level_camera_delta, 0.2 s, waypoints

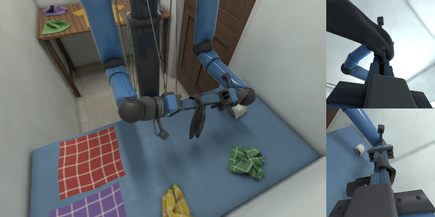R 120 431 349, 92 24 32, 35 -88 -32, 5. L 147 431 366, -92 -24 -32, 35 -88 -33, 13. Base. Camera 1444, 2 79 61, 100 -2 0

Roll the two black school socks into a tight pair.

R501500501500499501497 L500500499499499500494 B500500500
